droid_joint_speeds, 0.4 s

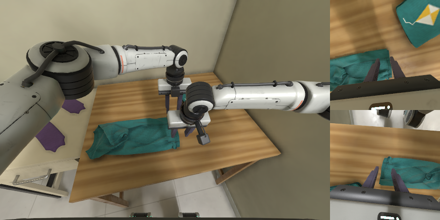R joints 84 30 -95 116 71 -80 81, 415 -61 85, 19 8 -98, -12 99 6, 48. L joints 94 -7 -112 49 111 -78 -124, 537 -38 94, -5 -1 -100, 7 -100 0, 39. Torso joints 335. Base. Head 0 49. Camera 148 0 542, 66 0 -75, 0 -100 0

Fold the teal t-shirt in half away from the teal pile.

[-0.11, -0.14, -0.09, -0.12, -0.14, 0.02, 0.06, 0.63, -0.20, -0.19, -0.09, -0.34, -0.02, 0.00, -0.04, 0.69, 0.001, 0.000, 0.000, 0.000, 0.00, 0.00]
